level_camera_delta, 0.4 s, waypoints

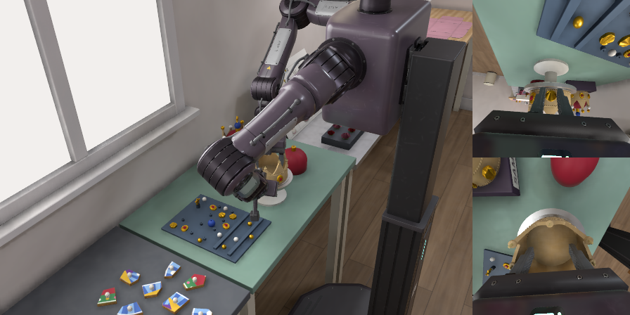R 65 846 1255, 0 100 0, 98 0 -21, 70. L 43 859 1159, 18 62 77, -97 -4 25, 22. Base. Camera 966, -3 54 84, 100 5 0

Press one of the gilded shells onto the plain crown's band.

R500500500 L503499511503499495498 B500500500
